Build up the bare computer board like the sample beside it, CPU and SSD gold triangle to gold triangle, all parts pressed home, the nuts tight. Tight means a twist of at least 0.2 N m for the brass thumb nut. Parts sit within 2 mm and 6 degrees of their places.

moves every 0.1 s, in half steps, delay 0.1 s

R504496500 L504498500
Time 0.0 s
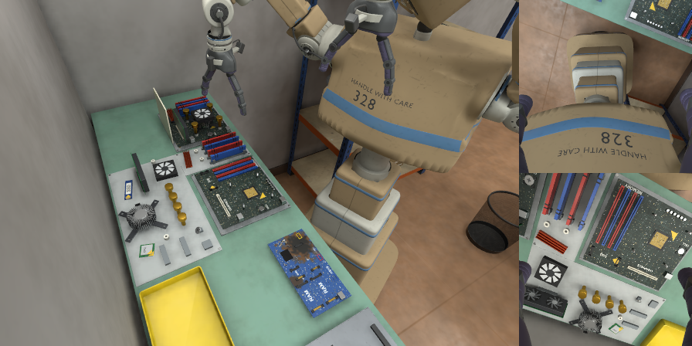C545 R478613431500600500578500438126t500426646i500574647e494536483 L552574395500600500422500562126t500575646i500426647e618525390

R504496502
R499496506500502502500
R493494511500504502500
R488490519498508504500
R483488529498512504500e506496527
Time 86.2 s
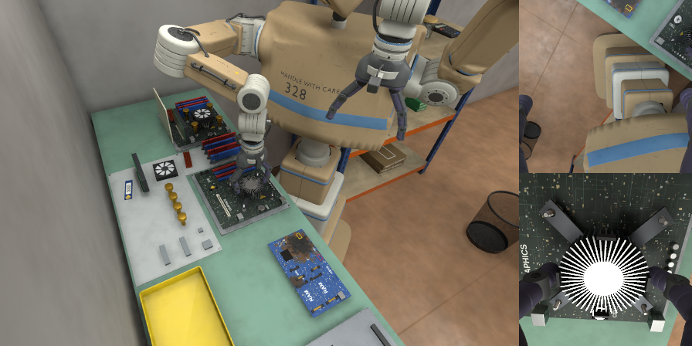C545 R499668403499600500587501550077t500451646i500545647e455574419 L558591378500600500410500544126t500575646i500426647e615522389

Rt500501500i500503500
R501490503
R499476502i500499500
R489462501500488500500t500511500i500491500
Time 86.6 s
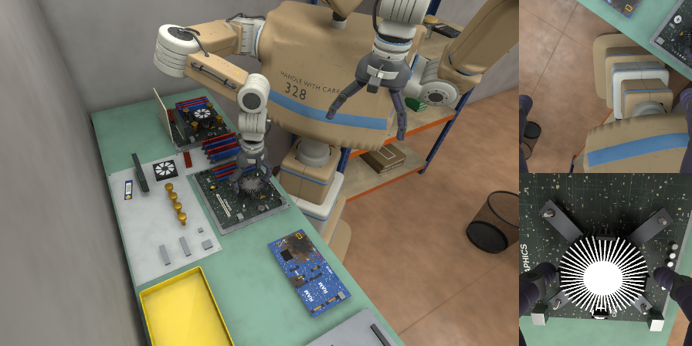C545 R499667403499600500587501550086t500448646i500551647e455574419 L558591378500600500410500544126t500575646i500426647e615522389

R465458500500460500500t500513500i500488500
R435466501500430500500t500510500i500488500
R410480501500406500500t500505500i500488500e440474553
R400492498500394500500t500507500i500488500e444482554
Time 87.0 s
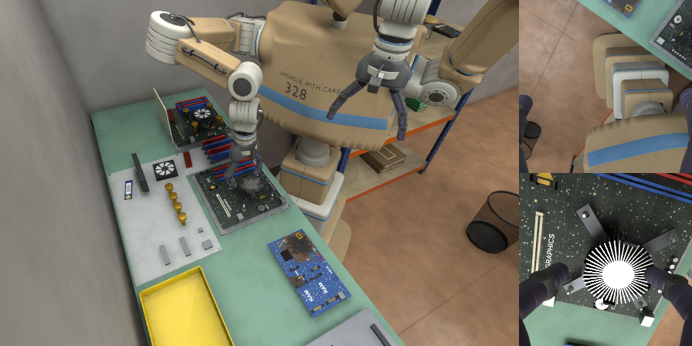C545 R492660403500600500570501572064t500460646i500541647e449568425 L559591378500600500410500544126t500575646i500426647e616522389

R398498500499388502500t500511500i500488500e446490554
R396498499499384502500t500511500i500495500e450494554
R396498499499386502500t500505500i500495500e459494550
R396498499501386503500i500496499
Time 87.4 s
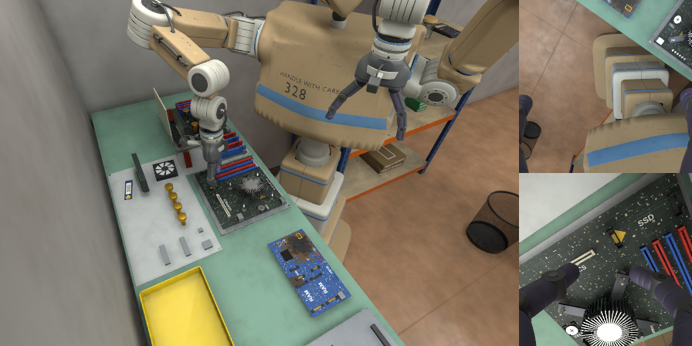C545 R470659402500600500498500600042t500471646i500529647e437565437 L558591378500600500410500544126t500575646i500426647e616522388

R398498500499386502500t500508498i500484496
R400498498500388500500t500503500i500496499e474506536
R406500498500394500500t500500501i500503501e477516528
R425508500499414502500t500497501e483524516
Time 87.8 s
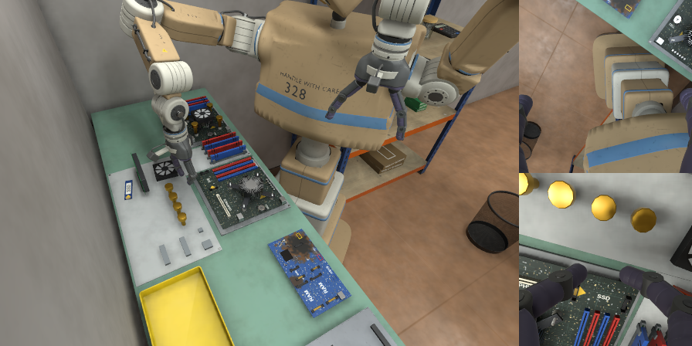C545 R448660402501600500425501566026t500477645i500519645e430564447 L558591378500600500410500544126t500575646i500426647e616522389

R453520502499444502500e488526505
R480524502499472502500t500499500
R497512501
R502502501
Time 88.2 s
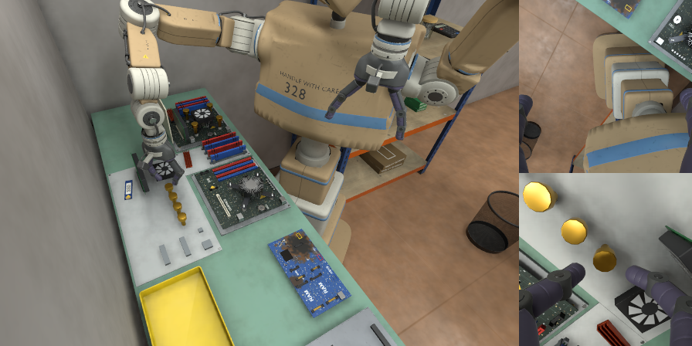C545 R436664402501600500404501528036t500474646i500526647e427569449 L558591378500600500410500544126t500575646i500426647e616522389

hold
hold
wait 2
R506496502
hold
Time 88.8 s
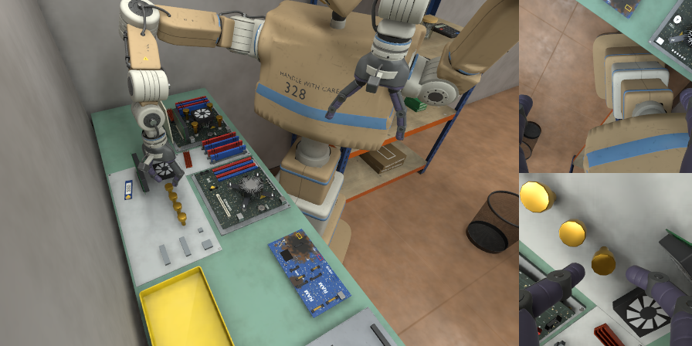C545 R436664402500600500404500528036t500474646i500526647e427569449 L558591378500600500410500544126t500575646i500426647e616522389

hold
R502496501
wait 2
R504506501
R504516499
R503522499
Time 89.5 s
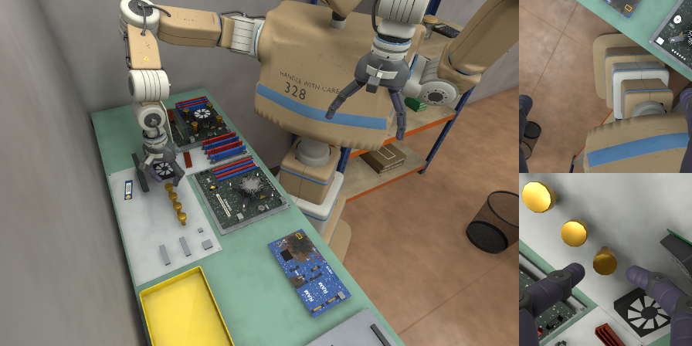C545 R437665401500600500404500528036t500474646i500526647e427569449 L558591378500600500410500544126t500575646i500426647e616522389

R502522501t500504500i500496500
R501514503i500498500
Rt500505499i500492498
Rt500505500i500495500
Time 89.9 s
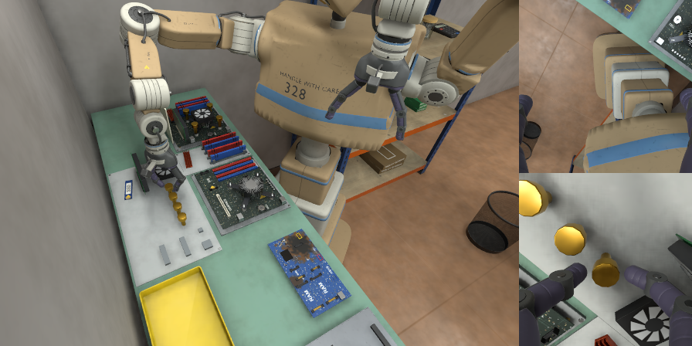C545 R437669401500600500404500528031t500476646i500524647e427572447 L558591378500600500410500544126t500575646i500426647e616522389

R504498501t500505500
Ri500497501
Rt500499500i500499500
Rt500504498i500493497
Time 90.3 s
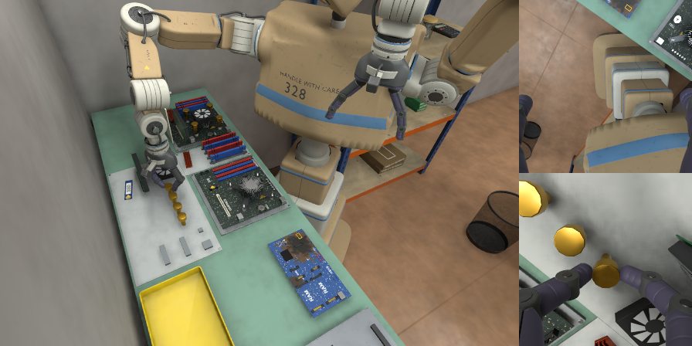C545 R437670401500600500404500528022t500481646i500520647e427572447 L558591378500600500410500544126t500575646i500426647e616522389

Rt500509496i500486494
Rt500514495i500481493
Ri500483493
Rt500512496
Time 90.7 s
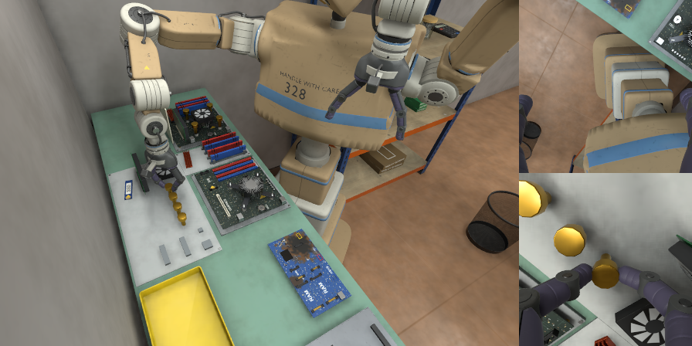C545 R437670401500600500404500528019t500482645i500518646e427572447 L558591378500600500410500544126t500575646i500426647e616522389

hold
hold
R502480501
R504464501
R517448505499492502500
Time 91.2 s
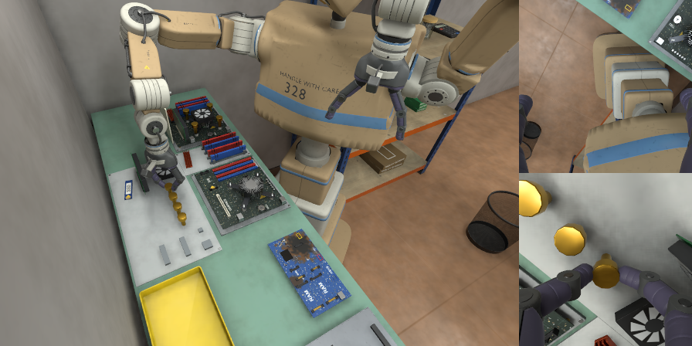C545 R437669401500600500404500528019t500482645i500518646e427572448 L558591378500600500410500544126t500575646i500426647e616522389

R534438511500480500500
R566446518502462501500
R595462523502444501500
R613480529500434500500
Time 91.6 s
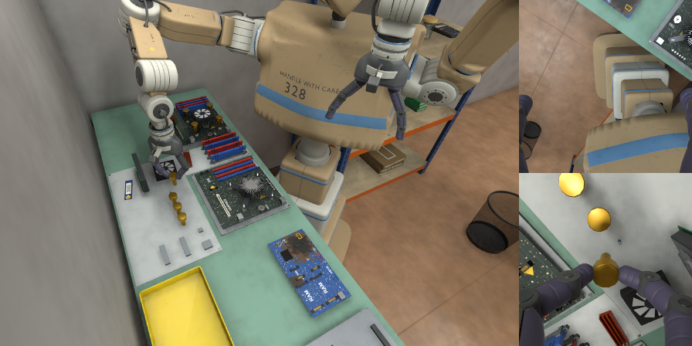C545 R444658403500600500401500513019t500482645i500518646e428565449 L558591378500600500410500544126t500575646i500426647e616522389

R618492530501430498500e532478464
R622498531503426499500
R620498531503428499500
R622498531501426498500
